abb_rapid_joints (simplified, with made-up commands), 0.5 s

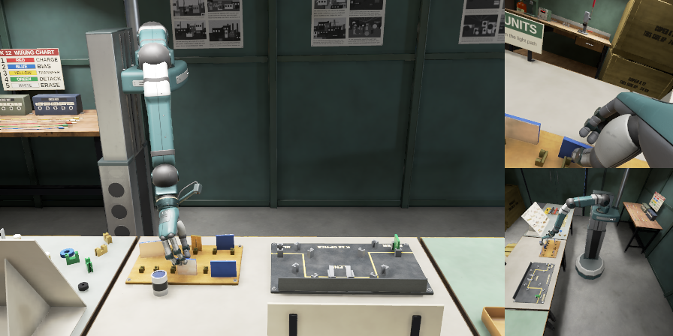R joints 75 89 66 -21 34, 263 -643 65, 38 -12 -92, -20 -98 5, 17, tips 15 31 125, 21 63 126, 4 63 125. Torso joints 862. Base. Camera 525 -1716 728, -6 93 -35, 100 6 -2
MoveAbsJ [75.1,89.4,66.0,-20.7,34.1], v10, fine, tool0;
g_MoveTo 17.5;
Set_thumb [15.4,30.7,124.6];
Set_index [21.2,62.9,125.6];
Set_middle [4.5,63.5,125.2];
Set_torso [861.9];
Set_base [0.0,0.0,0.0];

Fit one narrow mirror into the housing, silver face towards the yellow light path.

MoveAbsJ [74.8,92.3,62.4,-20.0,34.0], v30, fine, tool0;
g_MoveTo 0.0;
Set_thumb [15.5,40.0,124.7];
Set_index [21.2,51.4,125.8];
Set_middle [4.5,53.8,125.2];
Set_base [-0.1,0.0,0.0];
